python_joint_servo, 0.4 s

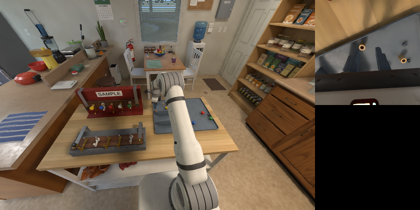R joints -6 51 77 0 52 -64, 706 72 69, 1 0 -100, 94 -35 1, 34. Torso joints 554. Base. Camera 6 140 731, 73 -9 -68, -12 -99 0
arm.servo_j([-0.111, 0.882, 1.349, 0.002, 0.904, -1.108])
arm.gripper.move(0.034)
torso.move(0.554)
base.move(0.000, 0.000, 0.000)

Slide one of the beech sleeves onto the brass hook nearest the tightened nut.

arm.servo_j([-0.119, 0.866, 1.403, 0.005, 0.871, -1.440])
